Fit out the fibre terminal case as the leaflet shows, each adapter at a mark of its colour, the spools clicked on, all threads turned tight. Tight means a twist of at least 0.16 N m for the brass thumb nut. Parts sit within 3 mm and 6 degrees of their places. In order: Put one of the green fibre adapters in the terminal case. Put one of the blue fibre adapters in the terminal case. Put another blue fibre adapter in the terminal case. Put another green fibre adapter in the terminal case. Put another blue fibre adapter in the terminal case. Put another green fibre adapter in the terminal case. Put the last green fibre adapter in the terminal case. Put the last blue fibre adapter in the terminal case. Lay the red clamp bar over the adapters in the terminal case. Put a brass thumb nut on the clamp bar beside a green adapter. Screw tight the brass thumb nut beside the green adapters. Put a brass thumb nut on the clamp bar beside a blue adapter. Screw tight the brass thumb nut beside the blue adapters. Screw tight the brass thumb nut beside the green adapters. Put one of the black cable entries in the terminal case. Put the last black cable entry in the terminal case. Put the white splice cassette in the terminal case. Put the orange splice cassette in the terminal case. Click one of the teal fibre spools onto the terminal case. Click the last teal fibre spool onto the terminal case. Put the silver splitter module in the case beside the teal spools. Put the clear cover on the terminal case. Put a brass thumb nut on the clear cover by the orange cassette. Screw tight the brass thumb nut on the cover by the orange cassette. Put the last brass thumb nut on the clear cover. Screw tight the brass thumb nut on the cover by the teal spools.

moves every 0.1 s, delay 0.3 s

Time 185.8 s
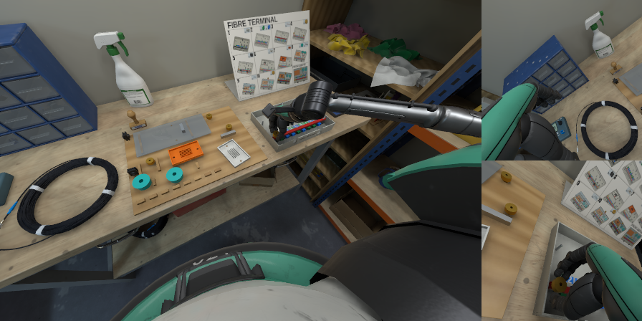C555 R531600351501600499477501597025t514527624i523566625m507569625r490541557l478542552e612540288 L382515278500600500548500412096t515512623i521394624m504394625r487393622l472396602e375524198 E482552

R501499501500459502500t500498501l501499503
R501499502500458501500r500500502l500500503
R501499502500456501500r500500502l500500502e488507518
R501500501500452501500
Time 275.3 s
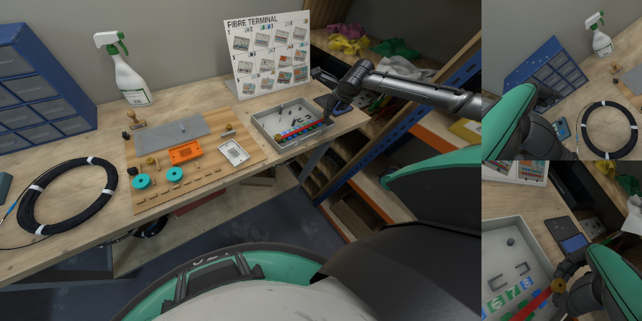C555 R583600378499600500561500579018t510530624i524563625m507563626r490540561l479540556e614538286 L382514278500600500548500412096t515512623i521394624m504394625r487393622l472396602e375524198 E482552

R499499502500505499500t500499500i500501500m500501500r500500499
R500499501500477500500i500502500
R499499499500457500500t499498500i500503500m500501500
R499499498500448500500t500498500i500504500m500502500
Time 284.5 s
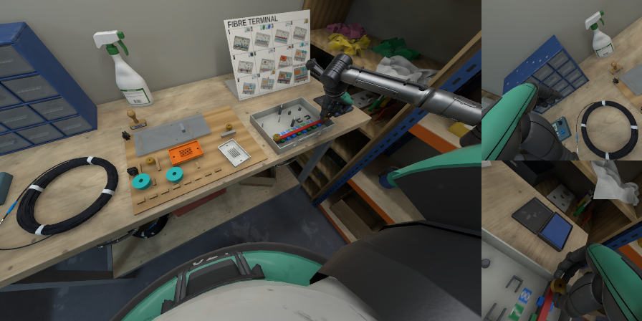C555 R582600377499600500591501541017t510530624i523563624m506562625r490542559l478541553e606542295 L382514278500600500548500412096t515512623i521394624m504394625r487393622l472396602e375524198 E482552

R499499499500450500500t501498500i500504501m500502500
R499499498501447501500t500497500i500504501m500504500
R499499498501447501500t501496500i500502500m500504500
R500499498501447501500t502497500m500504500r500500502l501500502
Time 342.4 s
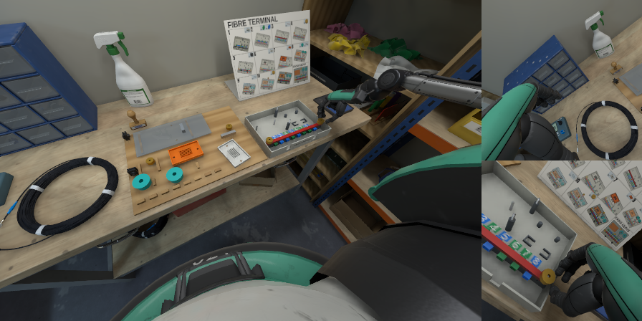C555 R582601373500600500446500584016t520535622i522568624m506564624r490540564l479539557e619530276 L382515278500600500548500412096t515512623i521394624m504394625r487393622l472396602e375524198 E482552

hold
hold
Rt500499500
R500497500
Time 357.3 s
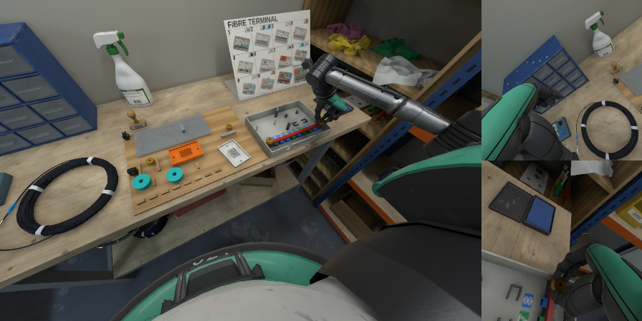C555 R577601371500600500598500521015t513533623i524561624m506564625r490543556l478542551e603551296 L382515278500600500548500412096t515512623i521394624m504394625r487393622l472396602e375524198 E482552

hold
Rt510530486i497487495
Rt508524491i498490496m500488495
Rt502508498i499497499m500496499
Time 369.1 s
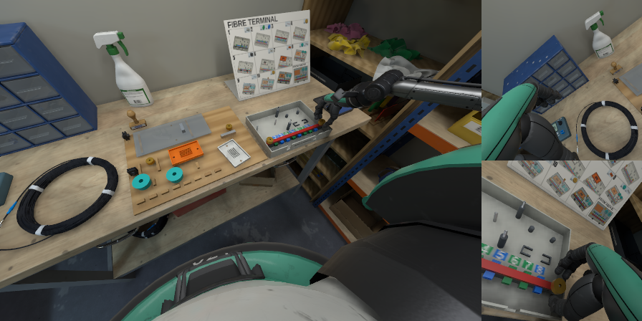C555 R577601370500600500476500597033t514522624i524571625m506571625r490540566l478539560e620526274 L382515278500600500548500412096t515512623i521394624m504394625r487393622l472396602e375524198 E482552

R500500500500499500500t501501501i500499500m500499500
R501500500t501505499i500497499m500497499
R501500499500499500500t500501500i500498500m500498500
Rt500505500i500493500m500493500
Rt500509501i500490501m500490501
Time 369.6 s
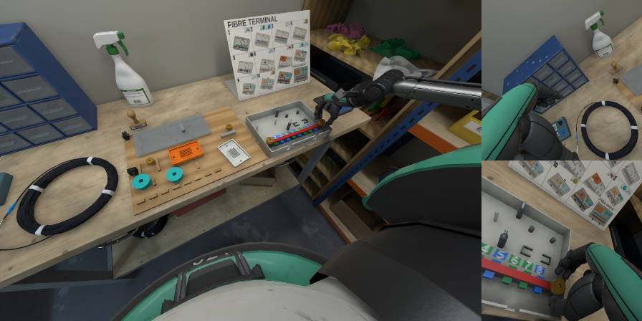C555 R577601370500600500475500597033t515523624i524570625m506571625r490540566l478539560e620526274 L382515278500600500548500412096t515512623i521394624m504394625r487393622l472396602e375524198 E482552

Rt501512498i499495499m500494498r500500499l501500499
Rt503527490i498489495m499488494r500500497l501500497
R500500500t504535482i497484492m499483490
Rt502526489i498487496m500486494r500500497
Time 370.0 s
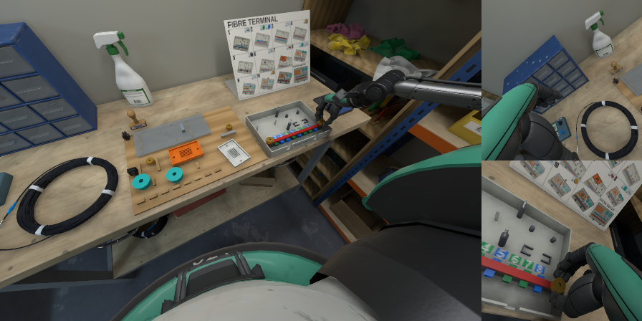C555 R578601370500600500474500597021t515528624i524564626m506565626r490540566l478539560e620526274 L382515278500600500548500412096t515512623i521394624m504394625r487393622l472396602e375524198 E482552

Rt501523491m500487495r500500497l501500497
Rt501527489i498486496m500485494
Rt501524491i499488496m499487495r500500497
R500499500500505500500t501526489i499488495m499486494r500501497l500500498
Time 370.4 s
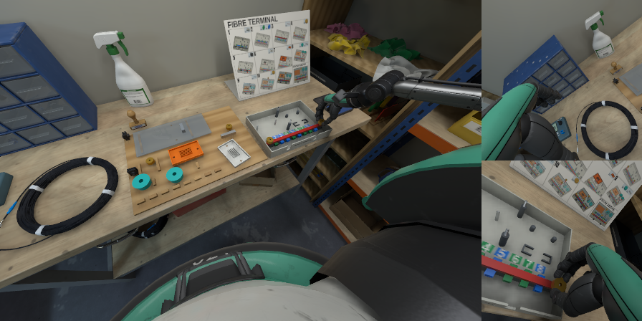C555 R577601370500600500475500597015t516533623i523562625m506564624r490540562l479539557e620526274 L382515278500600500548500412096t515512623i521394624m504394625r487393622l472396602e375524198 E482552

R500499500500510500500t501524490i499489496m499487495l500500498
R499499500500513500500t500523491m500488495r500501498l500501498
R499499500500513500500i498491497r500501498
R500499501500513500500l500501499
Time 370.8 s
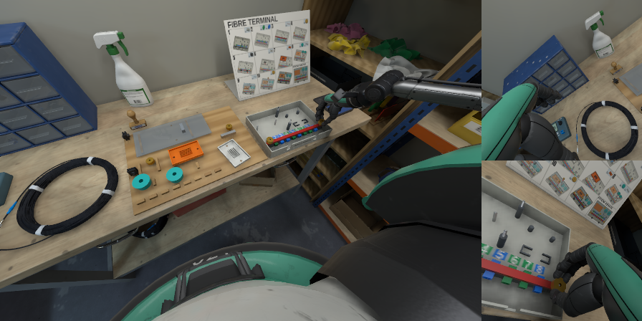C555 R577601370500600500479500598015t516532624i524561624m506563625r490540559l479539554e620526274 L382515278500600500548500412096t515512623i521394624m504394625r487393622l472396602e375524198 E482552

R500499501500513500500t503522491r500501499l500501499
R500499500499513500500
R500499500499514500500t506526490i498491497m499485493r500501499l500501499
R500499500500514499500t508529488i498490496m499483492r499501499
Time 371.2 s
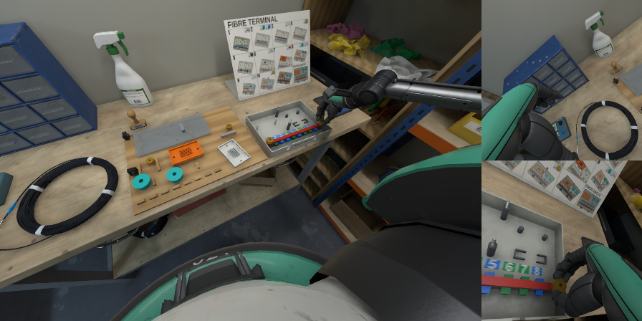C555 R577601370500600500498500600015t512532623i524560624m507564625r490541557l479540552e620527275 L382515278500600500548500412096t515512623i521394624m504394625r487393622l472396602e375524198 E482552

R501499500500513499500t509532485i498488495m498481491
R501499500500513500500t510532486i498489496r499501500
R501499500499513500500
R502500500499509500500t512531486i498491497
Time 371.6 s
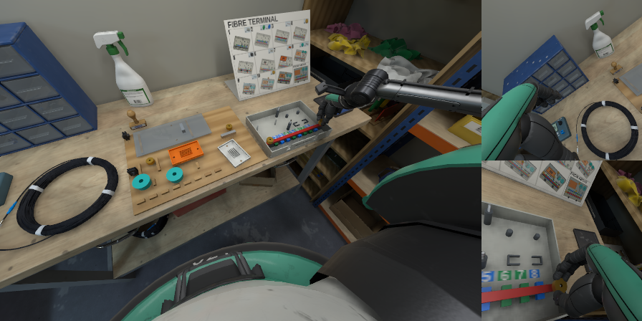C555 R577601370500600500515500599014t510533623i524559624m507565625r490542556l478541551e619529276 L382515278500600500548500412096t515512623i521394624m504394625r487393622l472396602e375524198 E482552

hold
Rt512529487i497492496m501483492
Rt512528488
R501499501500501500500t512526489m500484493
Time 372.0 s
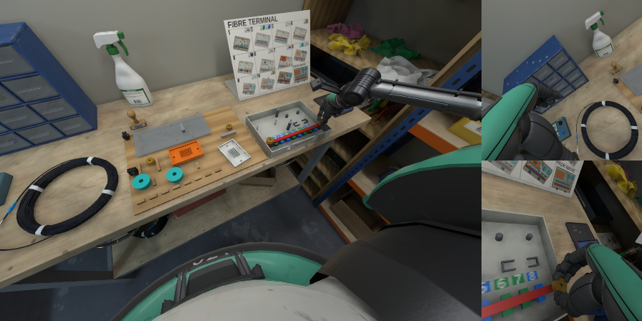C555 R577601370500600500531500595013t510533623i524558624m505564625r489543556l478542551e619532278 L382515278500600500548500412096t515512623i521394624m504394625r487393622l472396602e375524198 E482552

R500499501500506500500
R500500501500510500500t512528488
R501500501500509500500t512529487i498490496m500483492
hold
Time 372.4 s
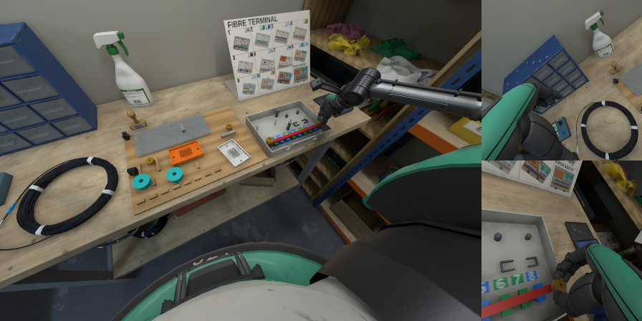C555 R577601370500600500532500595014t511533623i524560624m506564625r489543556l478542551e618532278 L382515278500600500548500412096t515512623i521394624m504394625r487393622l472396602e375524198 E482552

hold
Rt510523491i498492497m500487494
Rt504508498i499497499m500495498
Rt500499500i500501500m500501500
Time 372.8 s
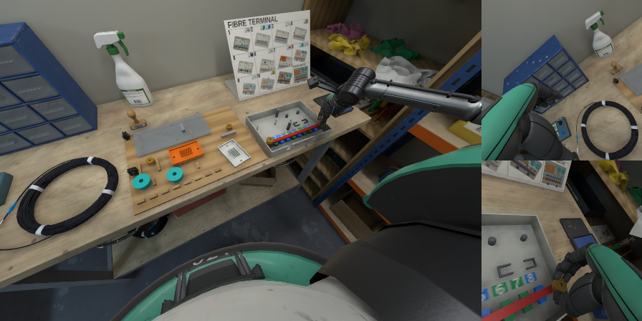C555 R577601370500600500540500591014t511533623i524559624m505564625r489543556l478542551e618534280 L382515278500600500548500412096t515512623i521394624m504394625r487393622l472396602e375524198 E482552

Rt500499500i500502500m500501500
Rt501499500i500503500m500502500
Rt501499500i500503500m500503500
R500500499t502494500i500506501m500506500r500499501l500499501
Rt504493500i499508501m500504500r500499504l501498503
Rm501502500l501498505
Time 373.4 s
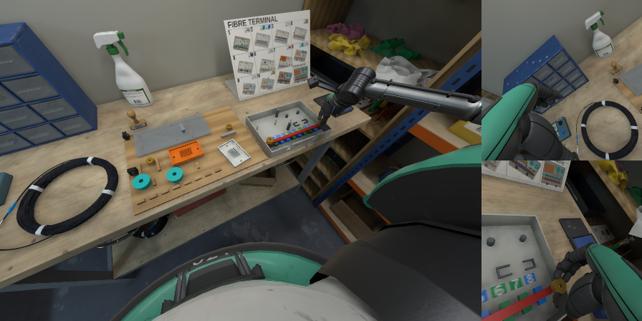C555 R577600370500600500541500591019t510529624i524562624m505566625r489543556l478542551e618534280 L382515278500600500548500412096t515512623i521394624m504394625r487393622l472396602e375524198 E482552

Rt503498500i500502500r500499507
R500499500
R500493500i500500501r500499505l500500502
R499486500t500498501i500503501m500502500r500500502
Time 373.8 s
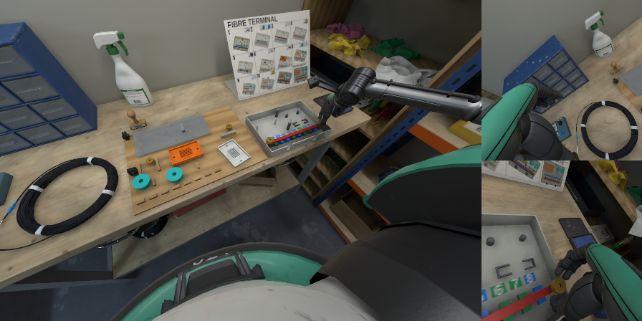C555 R577600370500600500541500591032t513523624i524569625m506570625r490542559l478540554e618534279 L382515278500600500548500412096t515512623i521394624m504394625r487393622l472396602e375524198 E482552

R492481500500499500500r500500502l500500502
R482481501500498500500
R467486502500496500500t501500500l501500502e492514514
R456492503500495499500e487520521
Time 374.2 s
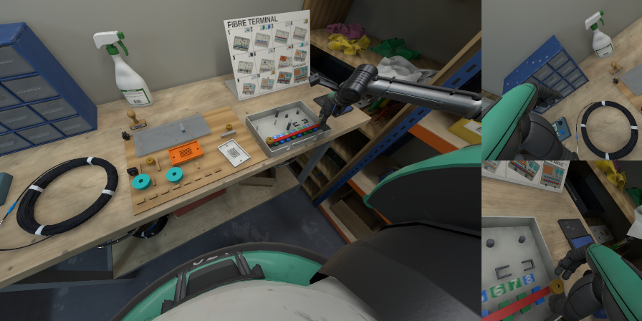C555 R577598370500600500541500591033t515523624i524570626m506571625r490540565l478539557e618534279 L382515278500600500548500412096t515512623i521394624m504394625r487393622l472396602e375524198 E482552

R450496504500495499500e482523526
R448499503500495500500
R448500503500494500500
R448500503500494500500
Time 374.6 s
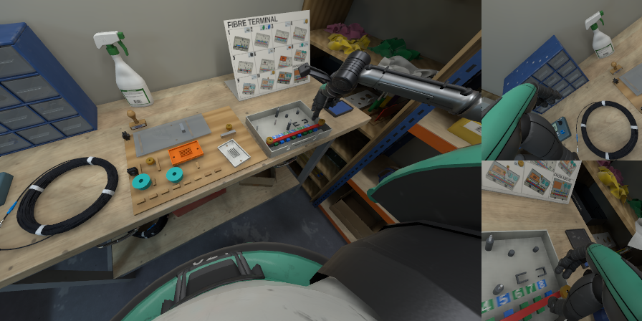C555 R565592371500600500537500593036t515521624i524572626m506572625r490541566l479539559e615538284 L382515278500600500548500412096t515512623i521394624m504394625r487393622l472396602e375524198 E482552

R449500503500494500500
R449500503500495500500
R451500502500495500500
R455499502500495500500
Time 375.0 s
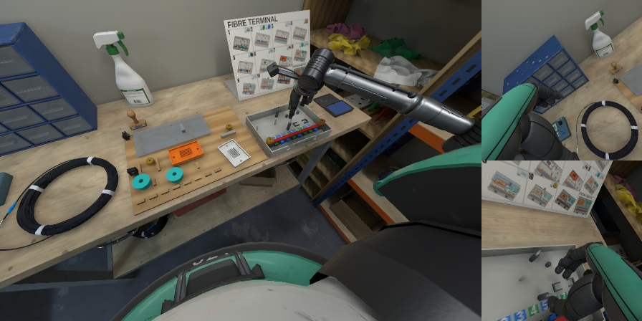C555 R543592372500600500529500596036t515521624i524572626m506572625r490541566l479539559e605548295 L382515278500600500548500412096t515512623i521394624m504394625r487393622l472396602e375524198 E482552

R464499502500496500500e476505515
R473500501500497501500
R486500501
hold
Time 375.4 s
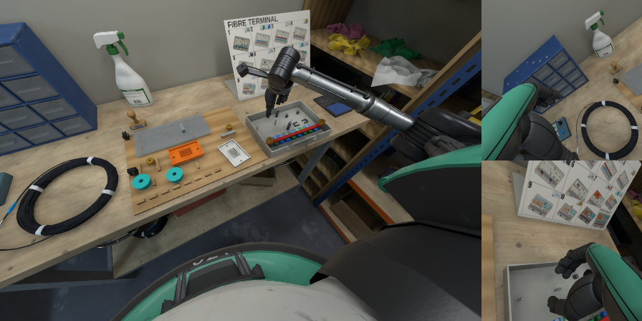C555 R525592372500600500523500597036t515521624i524572626m506572625r490541566l479539559e591555304 L382515278500600500548500412096t515512623i521394624m504394625r487393622l472396602e375524198 E482552

R501499500501500500500
R501499500
hold
B500500501
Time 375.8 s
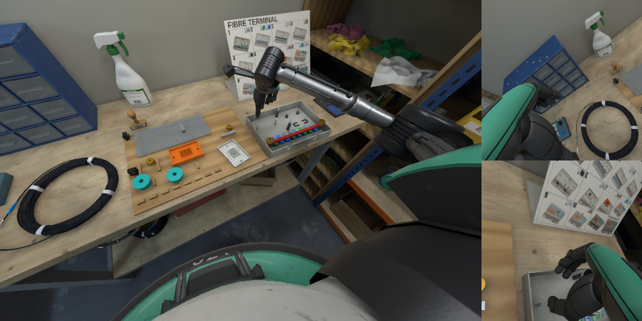C555 R516592372500600499519501598036t515521624i524572626m506572625r490541566l479539559e586556307 L382515278500600500548500412096t515512623i521394624m504394625r487393622l472396602e375524198 E482552

B501498508
B503495521
B506492535
B508489549
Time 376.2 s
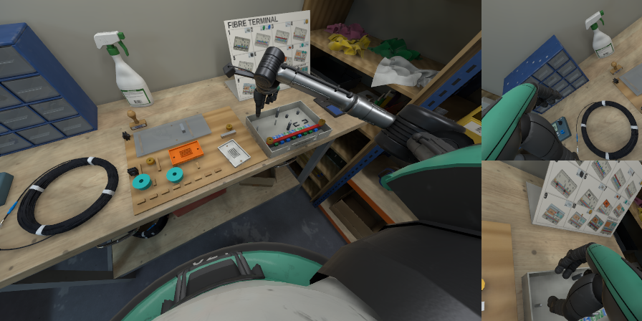C555 R516592373500600500519500598036t515521624i524572626m506572625r490541566l479539559e586556307 L382515278500600500548500412096t515512623i521394624m504394625r487393622l472396602e375524198 E482552

B510486560
B511484569
B512484574
B513483576
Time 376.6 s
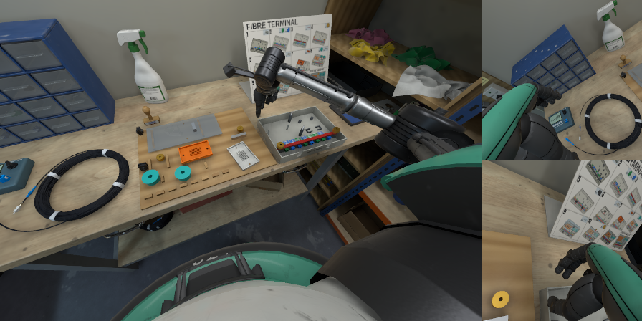C555 R516592373500600500519500598036t515521624i524572626m506572625r490541566l479539559e588556304 L382515278500600500548500412096t515512623i521394624m504394625r487393622l472396602e374524200 E482552

B513483574
B511485569
B510487561
B508489550
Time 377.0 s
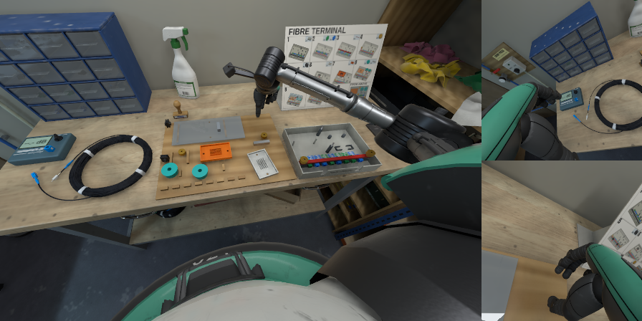C555 R516592373500600500519500598036t515521624i524572626m506572625r490541566l479539559e588556304 L382515278500600500548500412096t515512623i521394624m504394625r487393622l472396602e374524201 E482552

B506491536
B503495521
hold
hold
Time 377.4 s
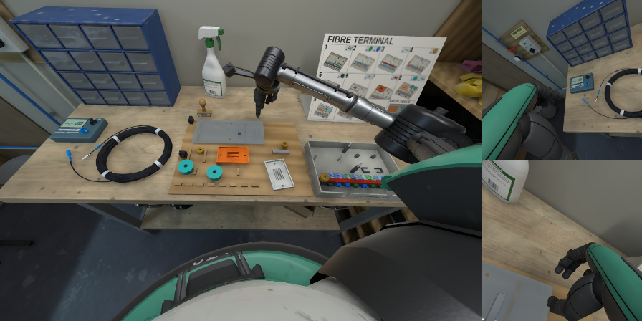C555 R516592372500600500519500598036t515521624i524572626m506572625r490541566l479539559e587556305 L382515278500600500548500412096t515512623i521394624m504394625r487393622l472396602e375524199 E482552

hold
hold
hold
R488497502499499501500
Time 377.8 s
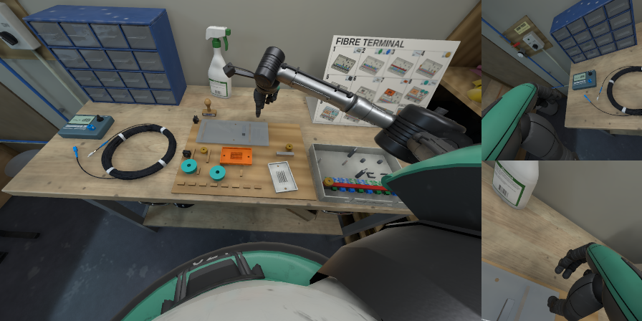C555 R516592373500600500519500598036t515521624i524572626m506572625r490541566l479539559e586556307 L382515278500600500548500412096t515512623i521394624m504394625r487393622l472396602e375524198 E482552

R474495502498497502500
R459495503496495503500
R451498503496494503500
R447499503497494502500
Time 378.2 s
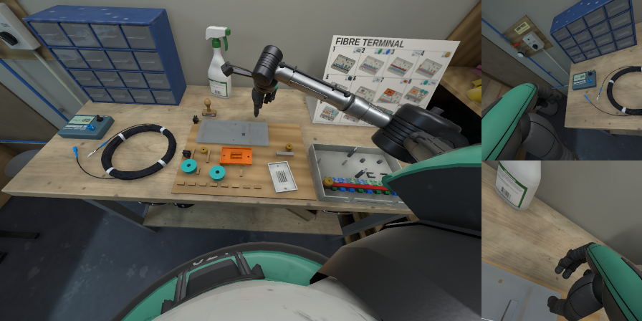C555 R512591373499600499518501598036t515521624i524572626m506572625r490541566l479539559e585556307 L382515278500600500548500412096t515512623i521394624m504394625r487393622l472396602e375524198 E482552

R446500502498494501500
R446499501499494501500e456496511
R446499501500494501500e456493509
R447499502502494500500
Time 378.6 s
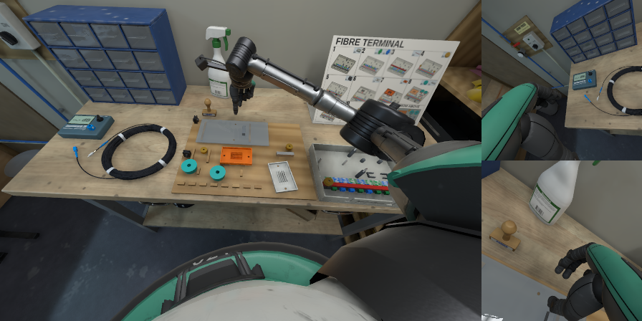C555 R493590373496600493510507599036t515521624i524572626m506572625r490541566l479539559e570558313 L382515278500600500548500412096t515512623i521394624m504394625r487393622l472396602e375524198 E482552

R446501503504494499500
R449505504505495498500
R455510504506496498500
R472519503505498499500
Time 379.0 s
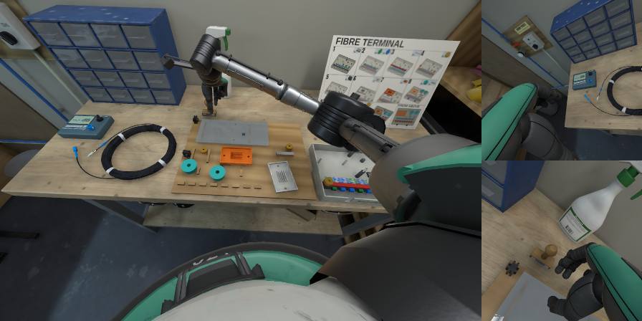C555 R470590374497600493501507600036t515521624i524572626m506572625r490541566l479539559e551556316 L382515278500600500548500412096t515512623i521394624m504394625r487393622l472396602e375524198 E482552

R489524501
R499518501
R501507500501500500500
hold
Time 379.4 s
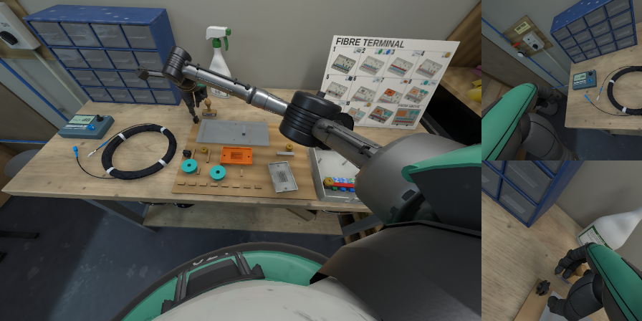C555 R455595375500600498497502600036t515521624i524572626m506572625r490541566l479539559e534555314 L382515278500600500548500412096t515512623i521394624m504394625r487393622l472396602e376524198 E482552

hold
R503486502t500503500i500497500m500497500
R508473505501498500500t500504500m500498500r500500499e510488507
R523470511503496500500t501511498i499494499m500495499r500500497l500500498
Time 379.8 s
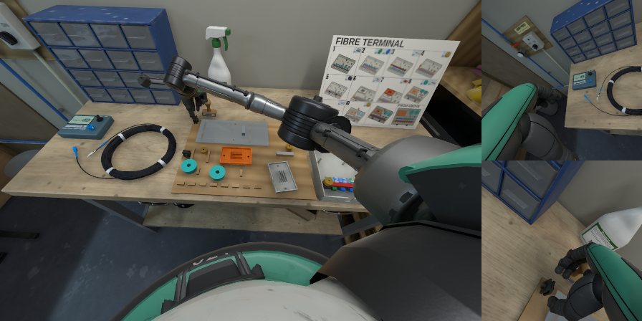C555 R454599375500600500497500600036t515521624i524572626m506572625r490541566l479539559e533556313 L382515278500600500548500412096t515512623i521394624m504394625r487393622l472396602e375524198 E482552

R538479517504494499500t500502500i500498500m500499500r500500499l500500501
R549487518504493498500t499498500i500501500r500500501l500500501
R553492516503492498500t499495501i500502500
R555495510502492498500i500501500
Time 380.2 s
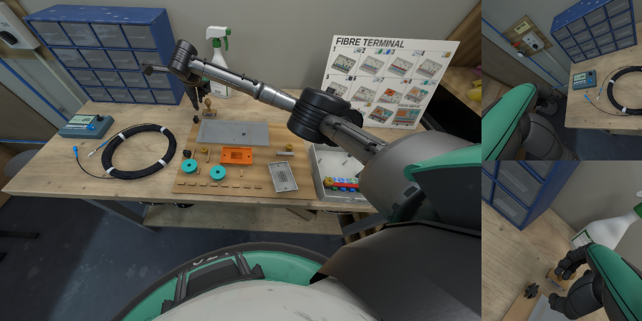C555 R461590378500600503493497600025t516528624i523568625m506569625r490541565l479539558e538553316 L382515278500600500548500412096t515512623i521394624m504394625r487393622l472396602e376524198 E482552

R555497505501493498500e553498494
R555500499500493498500e553497490
R555501494499494499500e552497485
R555503488497494499500e551497481
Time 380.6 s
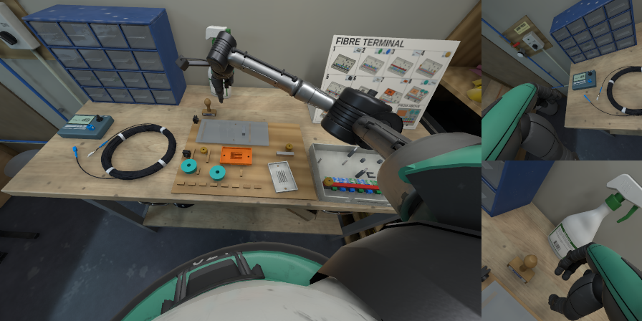C555 R482587384503600507482493598030t515524624i524569625m506569625r490541566l478539560e558554317 L382515278500600500548500412096t515512623i521394624m504394625r487393622l472396602e375524198 E482552

R553504483496495500500e551494477
R550507478496496501500
R546507475495496502500
R537508477495497502500
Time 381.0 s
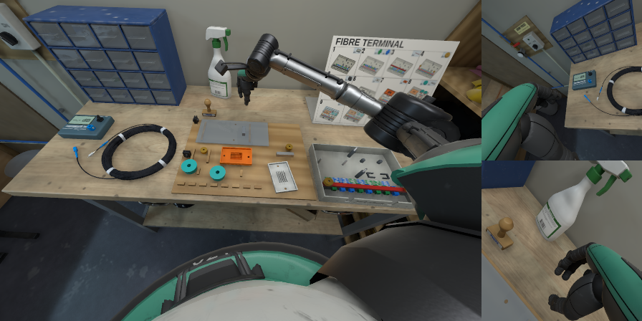C555 R505588382504600506473495596030t515524624i524569625m506569625r490541566l478539560e580553311 L382515278500600500548500412096t515512623i521394624m504394625r487393622l472396602e375524198 E482552

R527508482496498502500
R514505490
hold
hold
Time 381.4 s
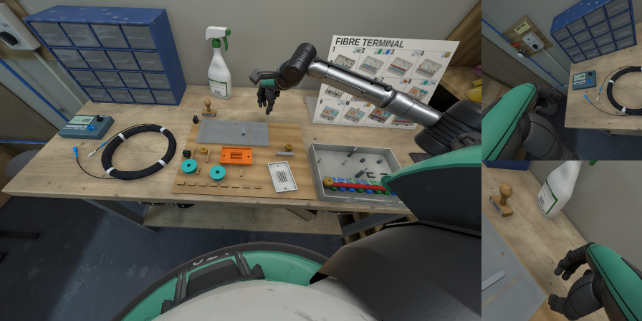C555 R521590374502600502468499595030t515524624i524569625m506569625r490541566l478539560e599549301 L382515278500600500548500412096t515512623i521394624m504394625r487393622l472396602e375524198 E482552

hold
hold
hold
B499501497
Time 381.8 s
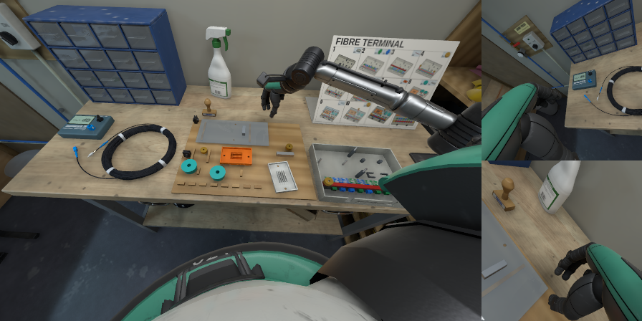C555 R525592371501600500467500595030t515524624i524569625m506569625r490541566l478539560e602548297 L382515278500600500548500412096t515512623i521394624m504394625r487393622l472396602e375524198 E482552

R500500500 B498503487
B496507472
B494510457
B491514444
B490516434
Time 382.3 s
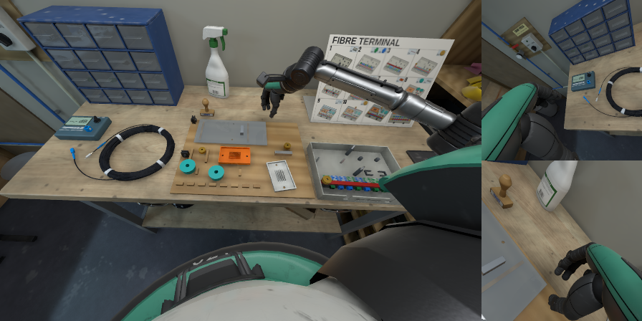C555 R525592371501600500468500595030t515524624i524569625m506569625r490541566l478539560e602548299 L382515278500600500548500412096t515512623i521394624m504394625r487393622l472396602e376524197 E482552

B489518427
B489518425
B489518425
B490517429
